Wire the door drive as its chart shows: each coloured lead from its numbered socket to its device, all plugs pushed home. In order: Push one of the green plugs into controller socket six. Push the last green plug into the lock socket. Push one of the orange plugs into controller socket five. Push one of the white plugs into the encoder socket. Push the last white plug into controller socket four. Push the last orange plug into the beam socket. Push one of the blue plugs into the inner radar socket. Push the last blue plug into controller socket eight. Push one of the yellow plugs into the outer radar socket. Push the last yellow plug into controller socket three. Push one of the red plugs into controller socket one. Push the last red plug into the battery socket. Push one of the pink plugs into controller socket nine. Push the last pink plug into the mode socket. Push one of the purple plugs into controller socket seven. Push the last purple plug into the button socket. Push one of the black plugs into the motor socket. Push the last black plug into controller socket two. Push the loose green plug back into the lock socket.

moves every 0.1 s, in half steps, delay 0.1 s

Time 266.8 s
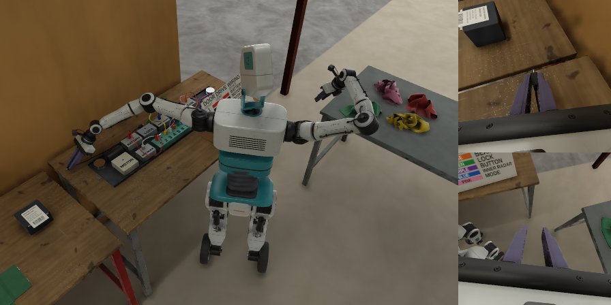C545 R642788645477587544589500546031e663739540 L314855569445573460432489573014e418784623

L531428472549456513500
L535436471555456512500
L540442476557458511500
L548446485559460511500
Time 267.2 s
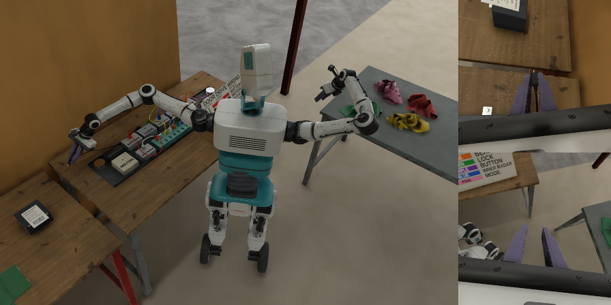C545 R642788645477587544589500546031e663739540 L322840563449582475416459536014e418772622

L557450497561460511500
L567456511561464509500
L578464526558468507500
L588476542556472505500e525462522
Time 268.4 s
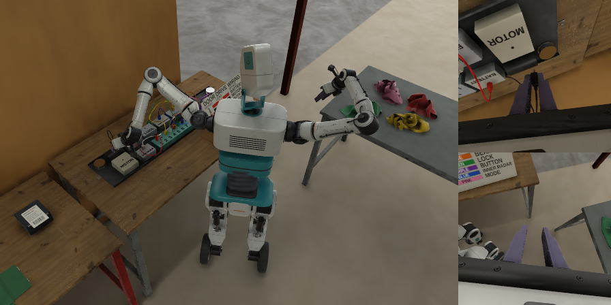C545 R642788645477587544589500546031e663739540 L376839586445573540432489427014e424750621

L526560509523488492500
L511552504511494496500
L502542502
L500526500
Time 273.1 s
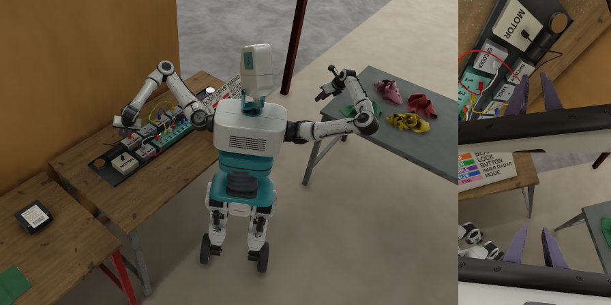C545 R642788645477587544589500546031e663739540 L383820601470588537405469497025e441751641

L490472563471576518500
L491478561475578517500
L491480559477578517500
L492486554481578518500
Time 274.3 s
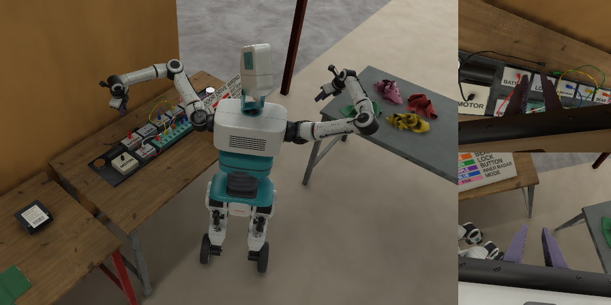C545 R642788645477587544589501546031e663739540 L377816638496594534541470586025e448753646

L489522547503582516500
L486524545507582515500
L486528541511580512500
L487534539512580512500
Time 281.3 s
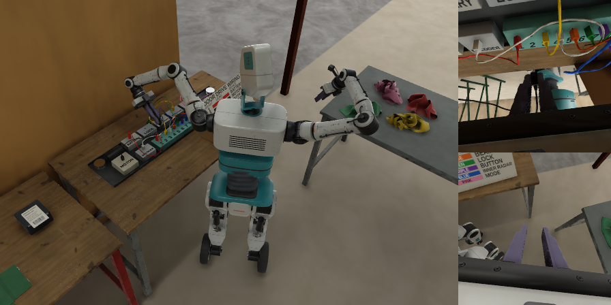C545 R642788645477587544589501546031e663739540 L425838634560563451563501577014e450762651

L498568502
L500548502
L500524500
L500508500500500500500
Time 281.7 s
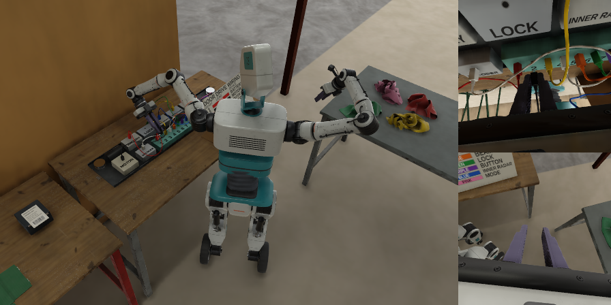C545 R642788645477587544589500546031e663739540 L425851635559564451564500577014e448769651

L500500500
hold
hold
hold
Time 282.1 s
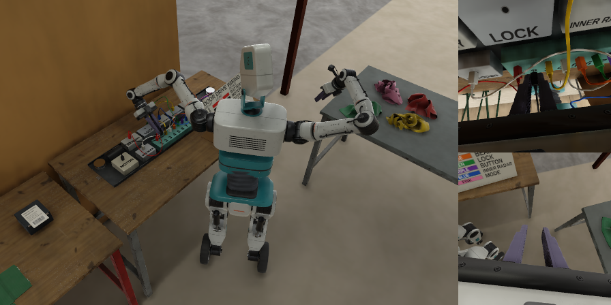C545 R642788645477587544589500546031e663739540 L425852635559564451564500577014e448769651

hold
L500506500
L498512498
L498514498
L500514500
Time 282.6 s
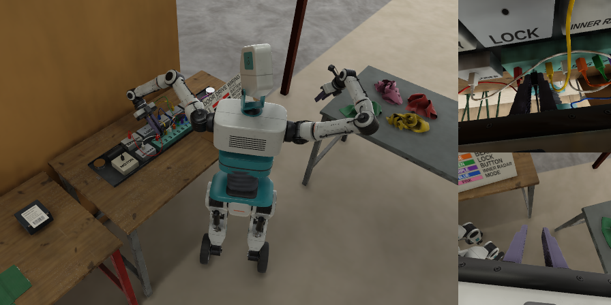C545 R642788645477587544589500546031e663739540 L425853634559564451564500577014e447771651

L500516500
L500516500
L500514500
hold
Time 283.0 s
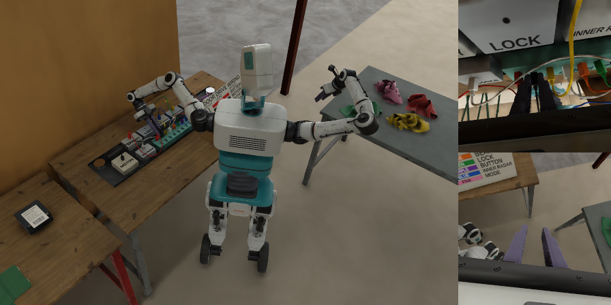C545 R643788644477587544589501546031e663739540 L425856634559564451564500577014e446773651

hold
hold
L500516498
L500522498
L500522500
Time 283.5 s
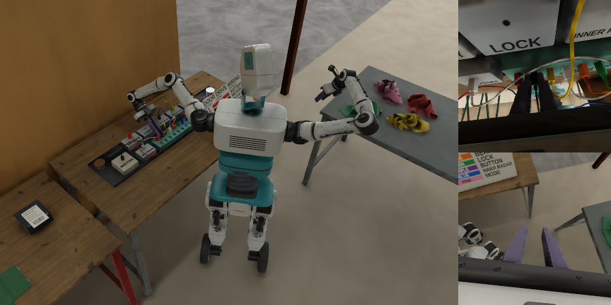C545 R643789644477587544589501546031e663739540 L425857634559564451564500577014e446774651

L500520500
L500512498
L500504498
hold
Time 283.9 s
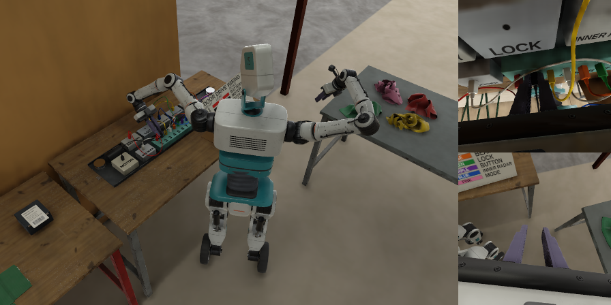C545 R643789644477587544589501546031e663739540 L425857634560563451564500577014e446774651

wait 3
L500504498500500502510
L500504498500500502508
hold
hold
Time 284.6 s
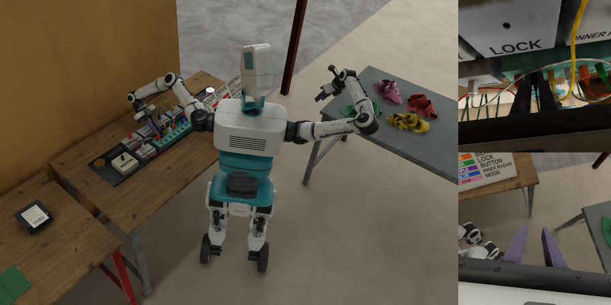C545 R642788645477587544589501546031e663739540 L425857634559564451564500577014e446773651

hold
hold
hold
hold
L488476511
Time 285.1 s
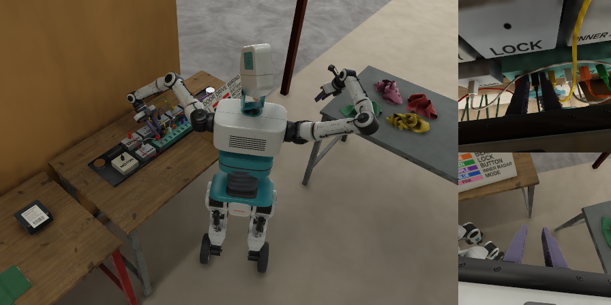C545 R642788645477587544589500546031e663739540 L425857634559565451564500577022e447773651

L474454523502498502500
L461448532509492515500
L456452537517482527478
L450456548526470538500e511418484
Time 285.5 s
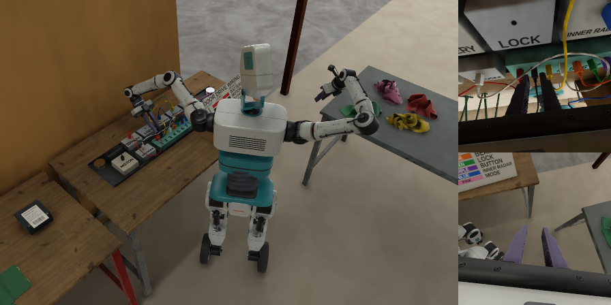C545 R642788645477587544589500546031e663739540 L419848640556571457560501580022e446765649

L446460555530460541500
L444456558530446537500
L444452558526436528500
L447462551520430517500
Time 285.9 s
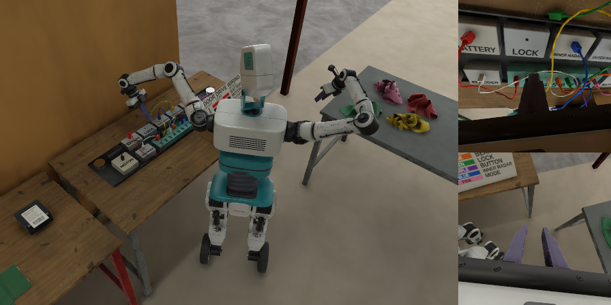C545 R642788645477587544589500546031e663739540 L407838652541591492528495596000e448749644

L450482544518426509500
L453510540523428502500
L458534535527434495500
L467554529530444486500
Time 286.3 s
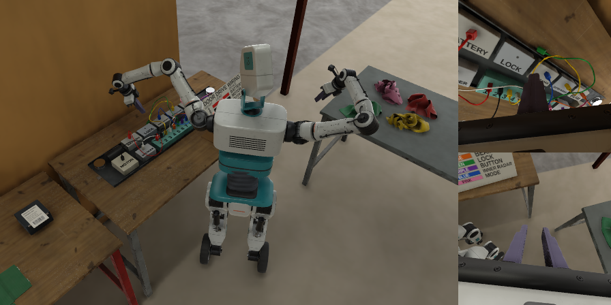C545 R642788645477587544589501546031e663739540 L396837661532591527475480595000e443747639

L478564523531454480500
L491562518526466477500
L501556514518476478500
L511544514510488488500
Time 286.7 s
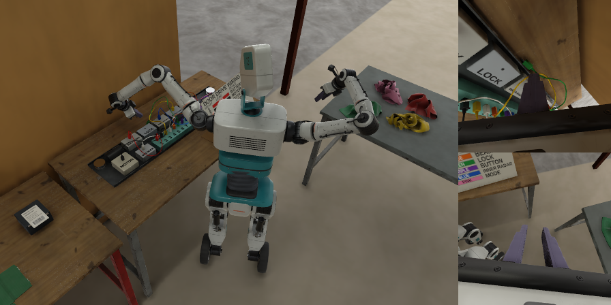C545 R642788644477587544589501546031e663739540 L392850666532577555443470576000e430754632

L517532515506496497500
L512516510
L504506501
L500500500498500500500
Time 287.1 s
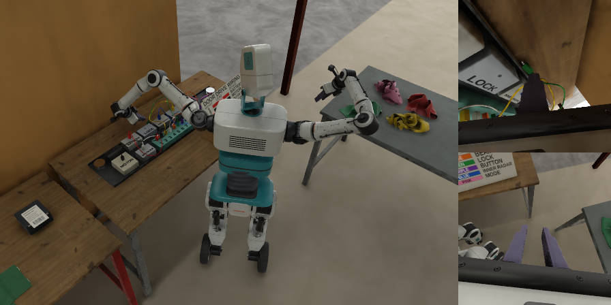C545 R642788645477587544589501546031e663739540 L394855669533574559439469573000e429756631

L500500500
hold
hold
hold
L498504498485492505528
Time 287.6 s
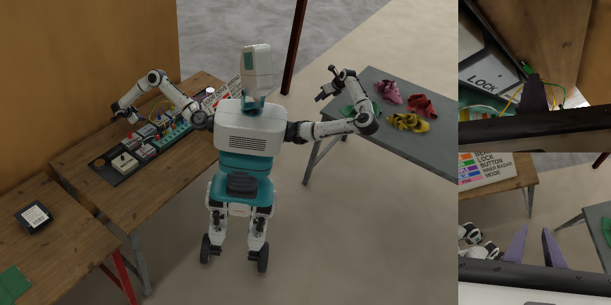C545 R642788645477587544589500546031e663739540 L394856669533574558439469573000e429756632

L495508497469482510500
L495512497454472517500
L493516497445466521500
L498516500441466520500
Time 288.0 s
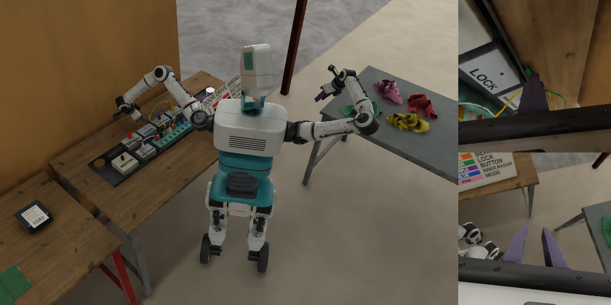C545 R642788644477587544589500546031e663739540 L393858668517590540430482569017e446753645

L503518504443466519500
L507520507449470518500
L511520506458476514500
L512518508469482510500
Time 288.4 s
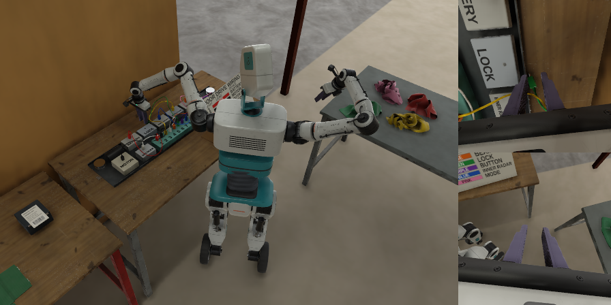C545 R642788645477587544589500546031e663739540 L394862669499600503416497555028e465766658

L512516512479488508500
L515516513491494504500
L512514512
L510508510
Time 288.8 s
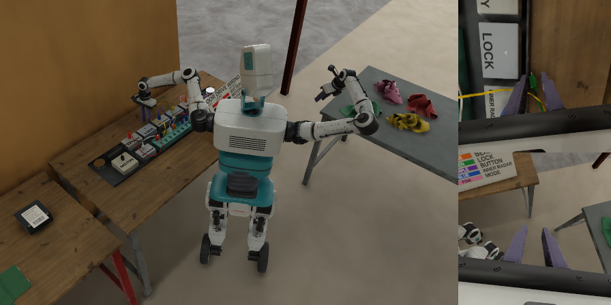C545 R642788645477587544589500546031e663739540 L397865671494599489412500548028e469772660

L508506509
L505504505500500500500
hold
hold
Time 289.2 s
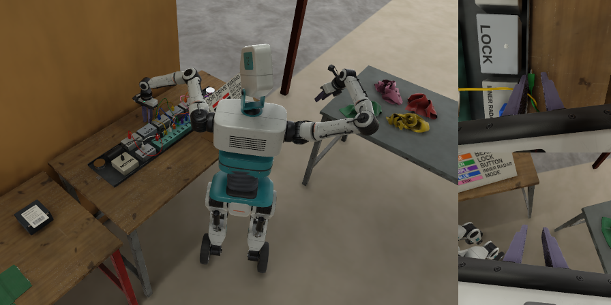C545 R642788645477587544589500546031e663739540 L398866673494599489412500548028e470773660

hold
L496502503504510497500
L493502507507518495500
L492500512509522494500
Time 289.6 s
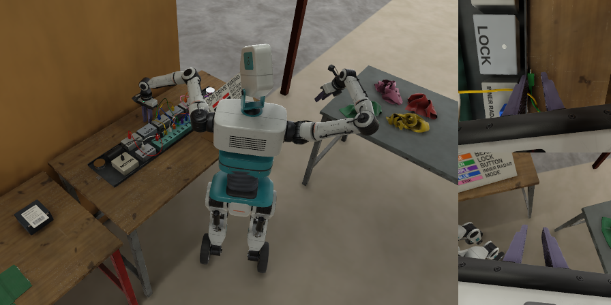C545 R642788645477587544589500546031e663739540 L398866673496600492416500554028e468772659

L492500512509522494500
L495506507507514497500e478488494
L498510502
L500508498500500500500
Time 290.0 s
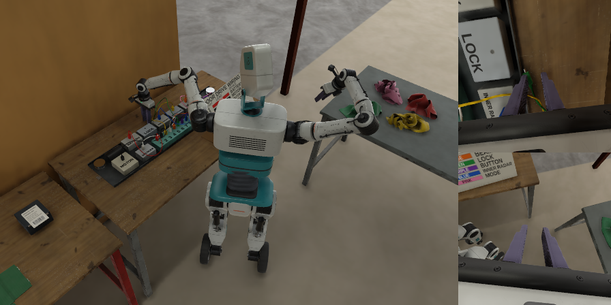C545 R642788645477587544589500546031e663739540 L397867675498600498422500563028e464769658

L498506498
L496504499
L493504495
L484504493
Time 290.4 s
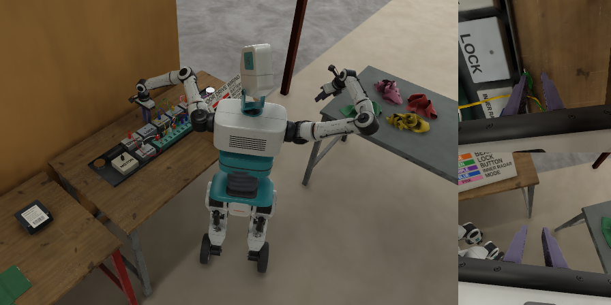C545 R643788644477587544589501546031e663739540 L397867675498600498422500563028e464770658

L476504490
L469504490
L466504490
L460504493
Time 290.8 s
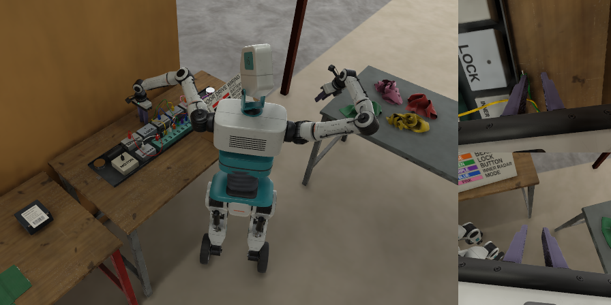C545 R643789645477587544589501546031e663739540 L391867673498600497422501563028e459771657

L458504496
L462504495
L466504494
L471504496
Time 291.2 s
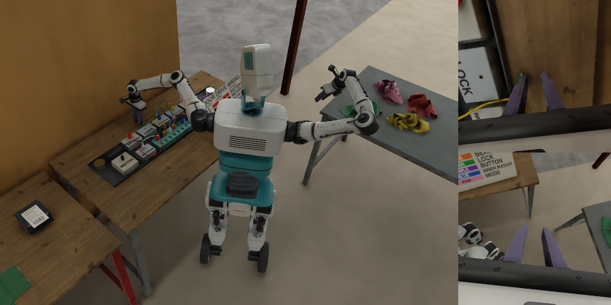C545 R643788644477586544589501546031e663739540 L383867672499600497422501563028e451774654

L479504496
hold
L498502500
hold
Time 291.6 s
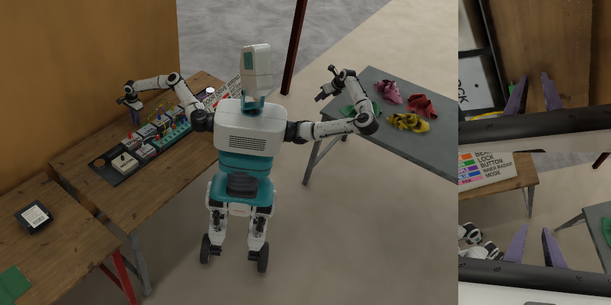C545 R642788645477587544589500546031e663739540 L380868671498600497422500562028e449775653

hold
hold
hold
hold
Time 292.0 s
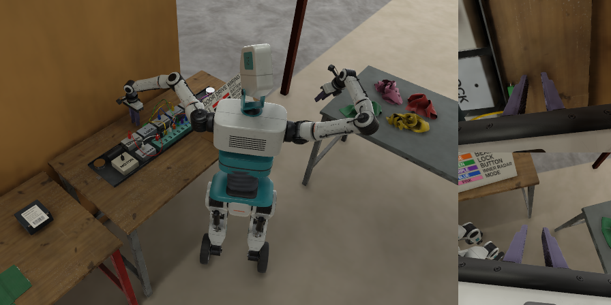C545 R642788645477587544589500546031e663739540 L380868671498600497422500563028e450775653

L504488499498500502500
L512474498496500503500
L526470495493498505500
L535474491491496508500
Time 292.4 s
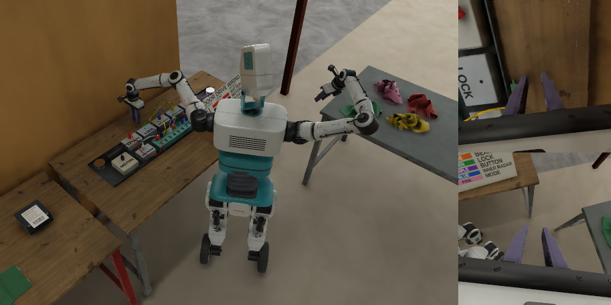C545 R642788645477587544589500546031e663739540 L383864671495600495422500562028e455772655

L541486490489496508500
L540498488489496506500
L533508490491496506500
L523512493493498503500
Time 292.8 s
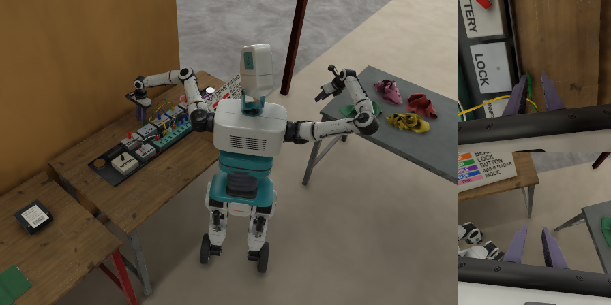C545 R642788645477587544589500546031e663739540 L391862668490599488420499560028e467771659

L512510498
L504504497
hold
hold
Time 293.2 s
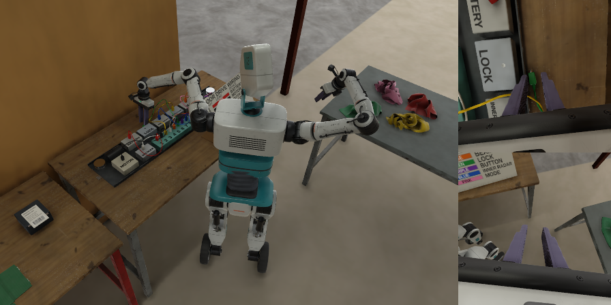C545 R642788645477587544589500546031e663739540 L393864668490598486420500559028e468772660

L505502503499502484495
L511506506496504470500
L509510504495502464500
L507512507495502464500
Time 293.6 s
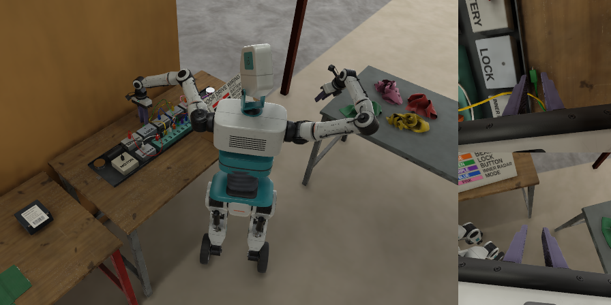C545 R642788645477586544589501546031e663739540 L395865669507598483422516561028e457775656

L505512503494502467500
L505512503493500473500
L502512502495500485500
L502510502
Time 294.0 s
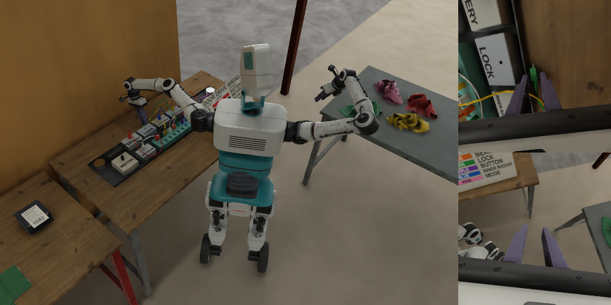C545 R642788645477586544589500546031e663739540 L395867669526594478427534560023e441784648

L503508504
L501506504
hold
hold
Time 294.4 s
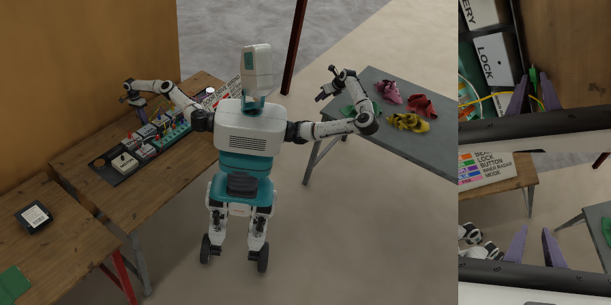C545 R642788644477586544589500546031e663739540 L396868669526594478428534560023e440785648

hold
L500506502502500500477
hold
hold
hold
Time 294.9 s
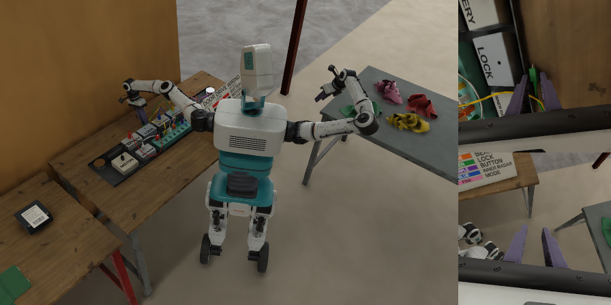C545 R642788644477587544589500546031e663739540 L396868669527594478428535560023e440785647

hold
hold
hold
hold
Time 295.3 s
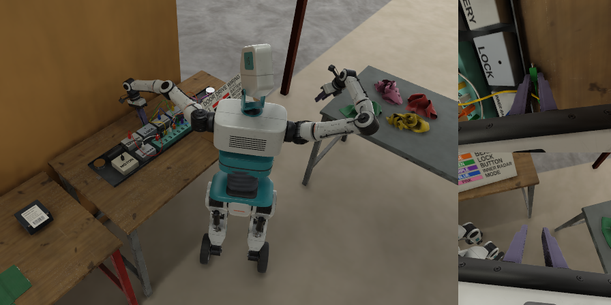C545 R643788644477587544589501546031e663739540 L396868669527594478428535560014e440785648

hold
L496500503503500504500
L494492503508500509500
L484490503513500514500
L474490503514500520500
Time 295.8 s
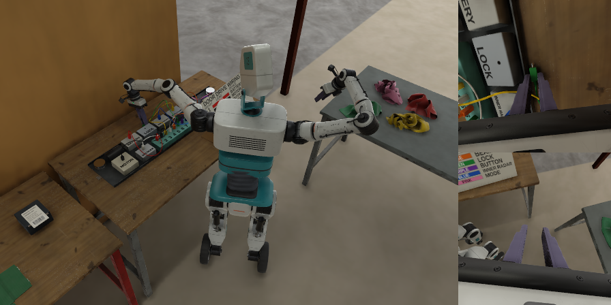C545 R642788645477587544589500546031e663739540 L395867670523596482426529561014e445780651

L462496503517500523500
L456500502519498523500
L460504502516498521500
L466508503511498516500e506486501
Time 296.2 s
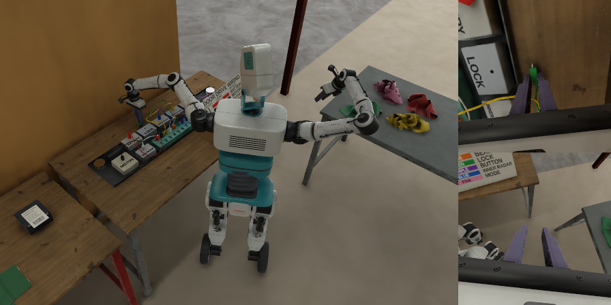C545 R642788645477587544589500546031e663739540 L387866670507600495422509562014e450774653

L478508502506500511500
L488506500503500506516
L496504501
L498502500
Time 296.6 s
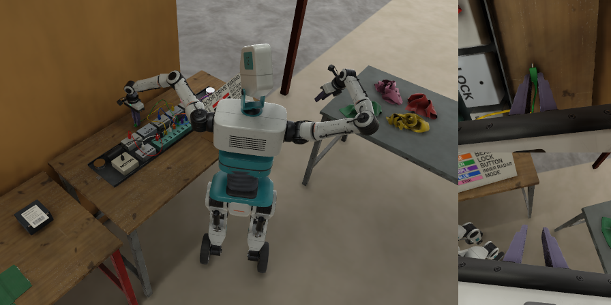C545 R642788645477587544589500546031e663739540 L382868671500600500422500562014e450773653

hold
hold
hold
L500500500500500502500
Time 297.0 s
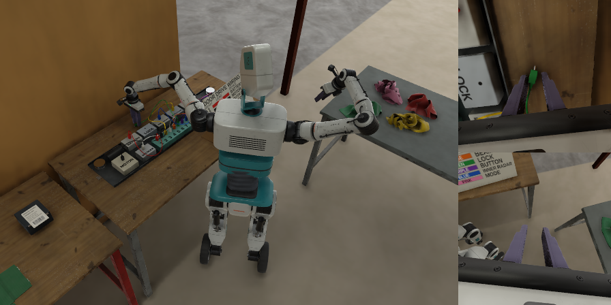C545 R642788645477587544589500546031e663739540 L382868671500600500422500562030e450773653

L500500500493500507500
L500500498484500513500
L498500498475500519500
L495500497468500525500
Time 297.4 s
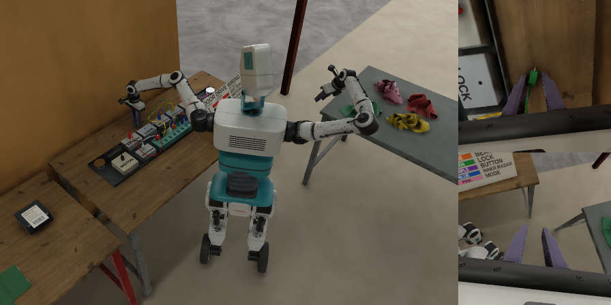C545 R642788645477587544589500546031e663739540 L382868670493599492422500562030e456777656

L497502494463500530500
L497502493463500530500
L497502494466500527500
L497502496474500521500
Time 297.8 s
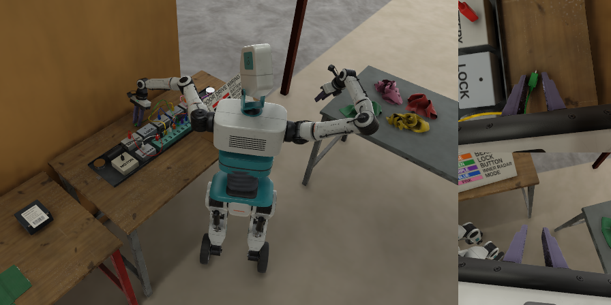C545 R642788645477587544589500546031e663739540 L381868669473590466422500562030e465789659

L498500498484500513500
hold
hold
hold
